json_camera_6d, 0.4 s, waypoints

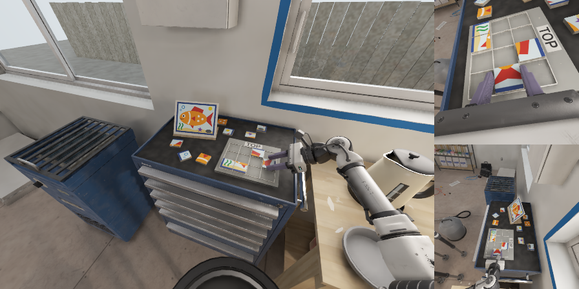R 214 71 636, -77 25 59, 33 -63 71, 49. Base. Camera 1468, 0 -75 -66
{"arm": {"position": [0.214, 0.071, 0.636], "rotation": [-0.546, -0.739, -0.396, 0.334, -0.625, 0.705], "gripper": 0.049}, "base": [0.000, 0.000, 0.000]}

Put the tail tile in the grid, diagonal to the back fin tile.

{"arm": {"position": [0.214, 0.071, 0.636], "rotation": [-0.546, -0.738, -0.396, 0.334, -0.625, 0.706], "gripper": 0.064}, "base": [0.000, 0.000, 0.000]}
